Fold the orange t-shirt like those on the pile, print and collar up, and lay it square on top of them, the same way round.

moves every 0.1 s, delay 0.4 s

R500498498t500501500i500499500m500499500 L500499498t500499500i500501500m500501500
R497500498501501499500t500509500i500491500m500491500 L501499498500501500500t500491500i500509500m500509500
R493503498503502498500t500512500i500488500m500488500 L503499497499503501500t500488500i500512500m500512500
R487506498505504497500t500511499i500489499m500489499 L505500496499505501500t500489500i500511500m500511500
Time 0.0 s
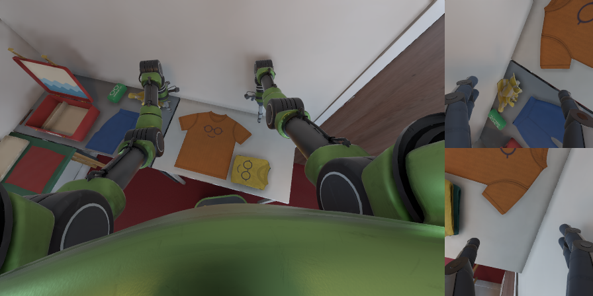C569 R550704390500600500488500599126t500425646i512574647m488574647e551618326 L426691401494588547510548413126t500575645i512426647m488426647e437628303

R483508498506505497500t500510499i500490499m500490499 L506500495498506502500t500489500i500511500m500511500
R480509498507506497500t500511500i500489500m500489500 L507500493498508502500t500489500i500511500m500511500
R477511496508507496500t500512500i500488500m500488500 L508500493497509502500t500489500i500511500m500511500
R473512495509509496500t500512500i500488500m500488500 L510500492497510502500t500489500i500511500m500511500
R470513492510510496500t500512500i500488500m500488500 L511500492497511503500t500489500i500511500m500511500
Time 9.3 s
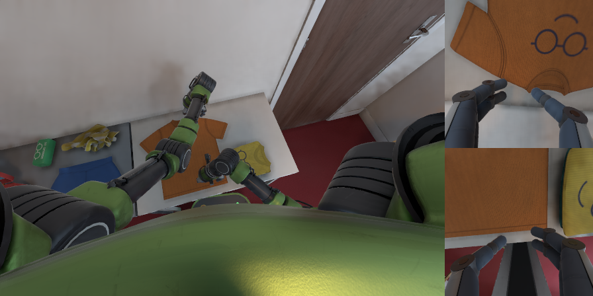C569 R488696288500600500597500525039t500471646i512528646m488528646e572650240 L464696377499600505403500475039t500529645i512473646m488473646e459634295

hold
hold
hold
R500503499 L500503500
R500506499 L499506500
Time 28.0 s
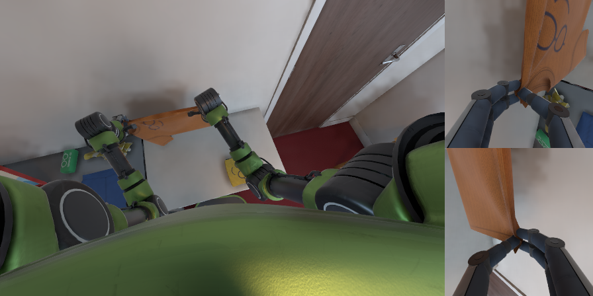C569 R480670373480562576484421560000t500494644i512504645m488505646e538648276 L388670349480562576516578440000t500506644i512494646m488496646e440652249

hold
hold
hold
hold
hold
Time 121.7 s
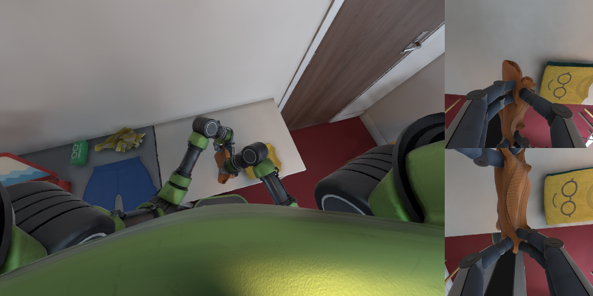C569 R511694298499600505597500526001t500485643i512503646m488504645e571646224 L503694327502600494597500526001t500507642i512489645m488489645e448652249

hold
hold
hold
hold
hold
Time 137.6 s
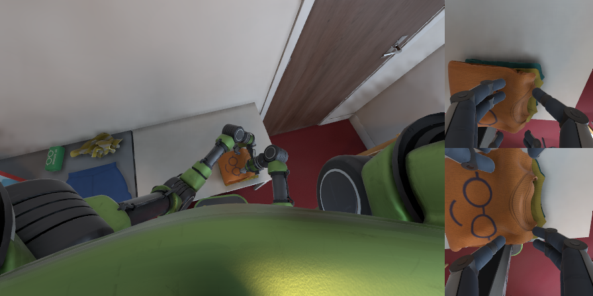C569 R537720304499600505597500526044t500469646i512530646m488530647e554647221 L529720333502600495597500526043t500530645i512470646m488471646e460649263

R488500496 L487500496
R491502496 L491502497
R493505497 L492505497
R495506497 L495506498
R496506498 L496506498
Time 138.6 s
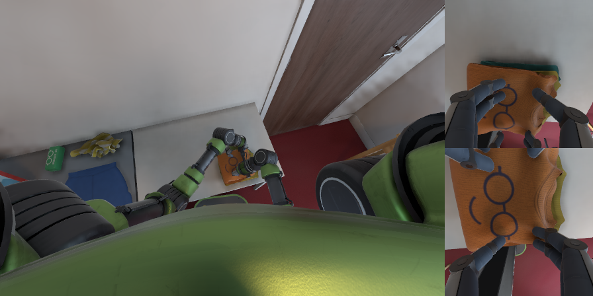C569 R528722302499600505597500526044t500469646i512530646m488530647e560646221 L520722331502600495597500526043t500530645i512470646m488471646e455650258

R496499498 L496499498
R493499497 L493499498
R491499496 L492499497
R491500496501499500500 L491500497
R491501497 L491501496
R492503497 L492503496
R492505497500500500500 L493504497
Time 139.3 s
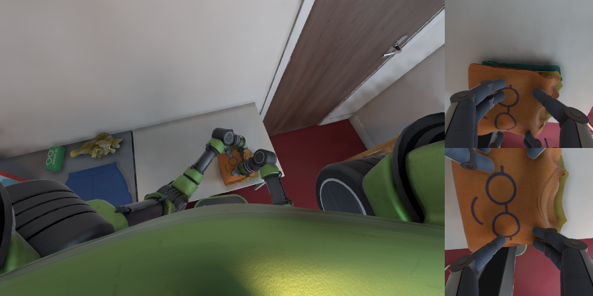C569 R526722302499600505597500526044t500469646i512530646m488530647e561646221 L518722331502600495597500526043t500530645i512470646m488471646e454651257

R494506498 L495506498
R497507498 L496507499
R499508499 L498508499
R499508499 L499508499
R499507499 L500506499
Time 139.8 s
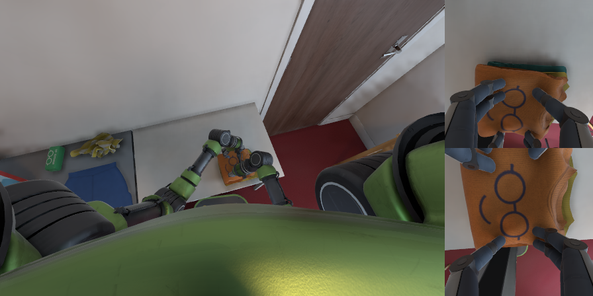C569 R523723301499600505596500526044t500469646i512530646m488530647e563646222 L515723330502600495597500526043t500530645i512470646m488471646e453651255

R500505499 L500505499
hold
hold
hold
R499500499
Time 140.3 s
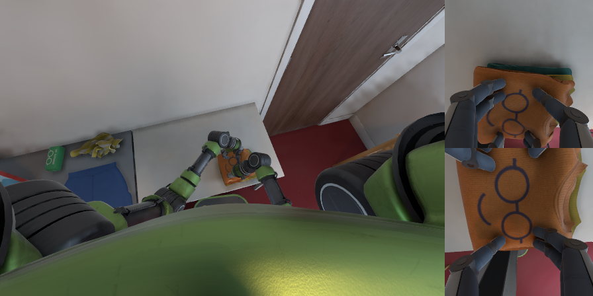C569 R522726300499600505596500526044t500469646i512530646m488530647e563647223 L514726330502600495597500526043t500530645i512470646m488471646e453651256

Rt500495500i500505500m500505500 Lt500506500i500495500m500494500
R501500500t500487500i500513500m500513500 L501499500t500514500i500487500m500486500
R502500500t500479500i500521500m500521500 L502500500t500521500i500479500m500479500
R503500500t500481500i500522500m500519500 L503500500t500519500i500481500m500481500
R503500500t500487499i500518499m500514499 L504500500t500513500
R504499500t500491499i500513499m500510499 L504499500t500508500
R504499500t500493499i500508499m500507499 L504499500t500506499
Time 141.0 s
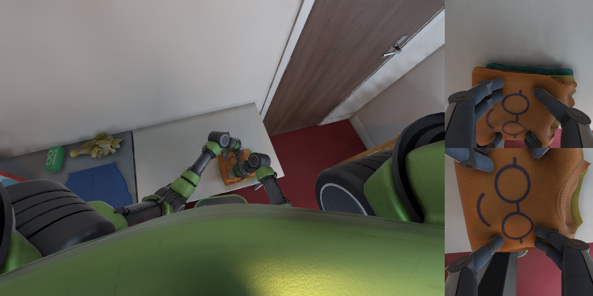C569 R522727301499600505596500526060t500461646i512538647m488538647e563647223 L515727330502600495597500526060t500540646i512462647m488462646e453651256

R503500500i500499500 L503499500t500505499
R503500500i500495500m500501500 L503500500
R503500500t500507500i500494501m500493501 L503500500
R503499500t500517501i500489502m500486502 L503500500
R503499500t500523499i500484501m500481500 L504499500t500501500
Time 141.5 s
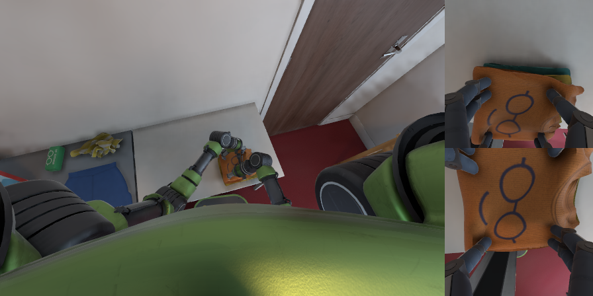C569 R524727301499600506596500526097t500444645i512560646m488557646e562647222 L516727330502600495597500526092t500556646i512447647m488447646e454651257

R503500501500501500500t500515499i500488500m500487500 L504499500
R504500501t500509499i500490499m500490499 L504499500t500499500
R503500500t500506499i500492499m500491499 L503499501
R503500500t500504500 L503499501t500499500
R503500500i500495500m500495500 L503500500t500499500
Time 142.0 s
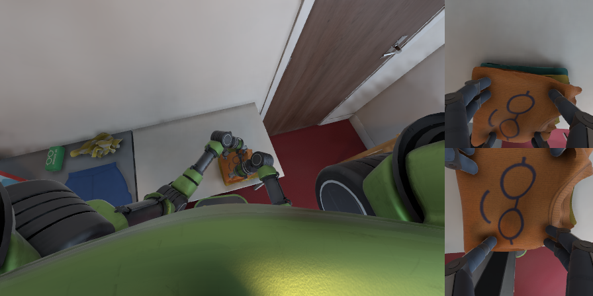C569 R525727301499600505596500526065t500462645i512545647m488542647e561647222 L518727330502600495597500526094t500558645i512447647m488447646e455650258

R504499500m500497500 L503500499t500499500
R503499500 L503500499t500499500
Ri500498500
Lt500499500
R500500499
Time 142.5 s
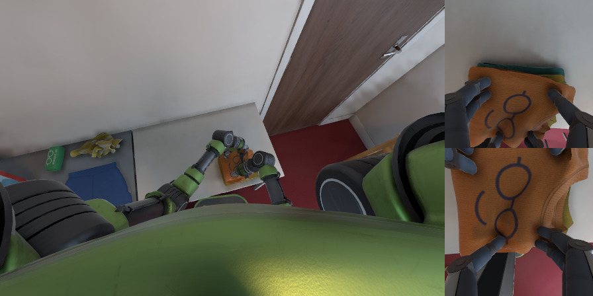C569 R527727302499600505597500526048t500469645i512536646m488532646e560647222 L520727331502600495597500526093t500556645i512446647m488446646e456650259

hold
Lt500500501
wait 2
L500501499
L500503499
L500504499
L500504500t500501499
L500504499
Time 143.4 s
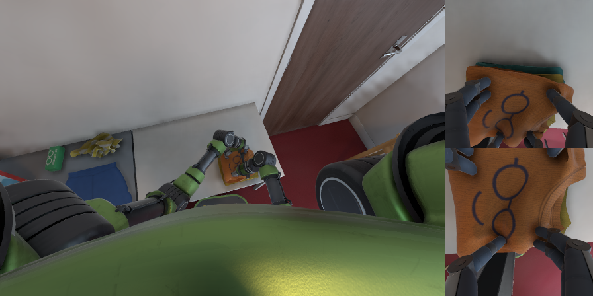C569 R528727302499600505597500526047t500469645i512535647m488531646e559647222 L520727331502600495597500526091t500555646i512446647m488446646e456650259

hold
hold
hold
hold
hold
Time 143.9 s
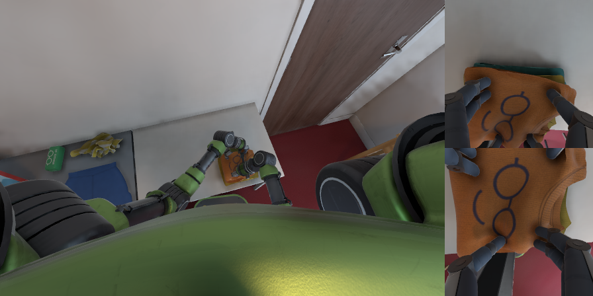C569 R528727302499600505597500526047t500469645i512535647m488531646e559647222 L520729331502600495597500526092t500555645i512446646m488446646e457650260

L499501499
hold
Li500499500
L500501499
Lt500500501m500499501
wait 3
Lt500499500i500502500
Lt500493500i500506500m500505500
Ri500501500 Lt500487500i500511501m500510500
Rt500499501i500499500 L499501499t500486500i500511501m500511500
R502500500t500498501m500501501 Lt500491500i500508500
R504500500500500499500i500498500 Lt500494499i500506499m500506499
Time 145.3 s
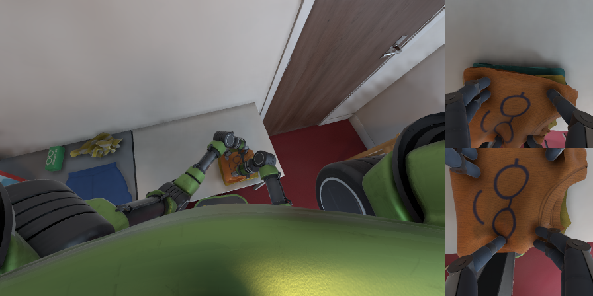C569 R528727302499600505597500526047t500469645i512535647m488531646e559647222 L520729331502600495597500526090t500554646i512447646m488446647e457650260

R505500501t500498500 L500501499i500505499m500505499
R506499501t500499500 Li500504500m500505500
R506499501500500499500 L500501499t500498500i500504500m500504500
R506500501
R506500501
